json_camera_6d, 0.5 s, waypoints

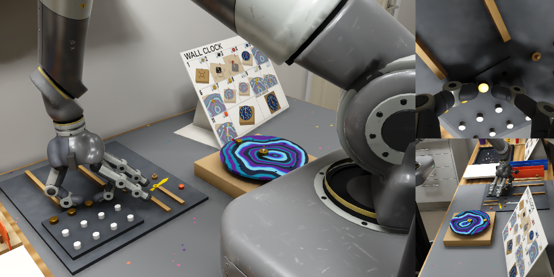R -262 141 850, 6 89 45, 98 -14 14, 18, tips 0 -22 158, 30 124 157, 0 20 160, -30 125 157. Base. Camera 529, -1 -90 -44
{"arm": {"position": [-0.262, 0.141, 0.850], "rotation": [-0.183, -0.435, 0.882, 0.981, -0.140, 0.135], "gripper": 0.018, "thumb": [0.000, -0.022, 0.158], "index": [0.030, 0.124, 0.157], "middle": [0.000, 0.020, 0.160], "ring": [-0.030, 0.125, 0.157]}, "base": [0.000, 0.000, 0.000]}

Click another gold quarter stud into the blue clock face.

{"arm": {"position": [-0.263, 0.143, 0.851], "rotation": [-0.181, -0.436, 0.881, 0.982, -0.134, 0.136], "gripper": 0.008, "thumb": [0.000, -0.017, 0.158], "index": [0.030, 0.123, 0.158], "middle": [0.000, 0.015, 0.160], "ring": [-0.030, 0.125, 0.157]}, "base": [0.000, 0.000, -0.001]}
